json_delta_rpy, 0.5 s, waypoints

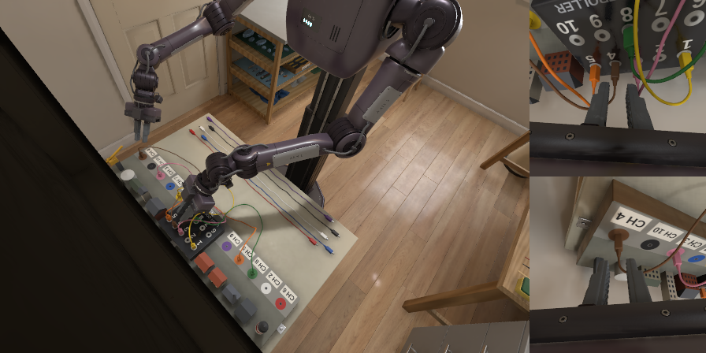R 566 -374 914, 54 30 -79, -53 85 -4, 19. L 636 -10 933, 60 -15 -78, 30 95 5, 19. Base. Camera 738 342 1661, -45 -32 -84, -70 71 10

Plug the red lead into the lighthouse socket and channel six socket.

{"right": {"position": {"x": -53.1, "y": 8.8, "z": 54.6}, "rotation": {"roll": -25.3, "pitch": -4.4, "yaw": 5.4}}, "left": {"position": {"x": -71.6, "y": 70.9, "z": 36.8}, "rotation": {"roll": 25.0, "pitch": -7.3, "yaw": -10.6}}, "base": {"forward": -0.2, "left": -0.1, "turn_left": 0.0}}
